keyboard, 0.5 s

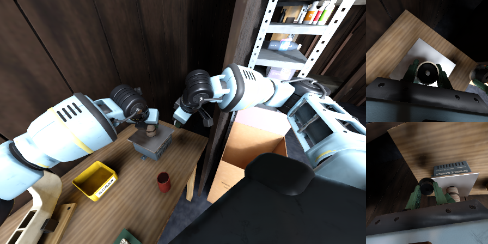R -11 326 392, -26 89 38, -52 20 -83, 31. L -140 349 397, 3 86 51, 100 0 -7, 42. Base. Camera 481, 0 64 77, 100 0 0

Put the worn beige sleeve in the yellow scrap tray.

R> x31 L> a1 r62 x6
